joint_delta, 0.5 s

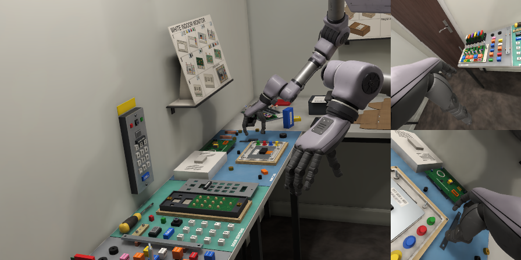R joints -34 33 81 -11 -19 66, 238 -541 56, 1 -1 -100, 86 -51 1, 34, tips 15 13 124, 23 79 126, 5 44 75, -11 40 67, -27 37 59. L joints 22 23 85 23 -71 -2, 593 425 283, 0 0 -100, -100 0 0, 96, tips 15 12 123, 26 -105 124, 5 -106 125, -16 -106 122, -40 -102 103. Torso joints 734. Base. Camera 1113 1197 706, -31 -90 -30, -93 36 -11

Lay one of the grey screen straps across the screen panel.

R534490442454449646499t500500500i500500499m500500499r500500500l500500500 B500500500
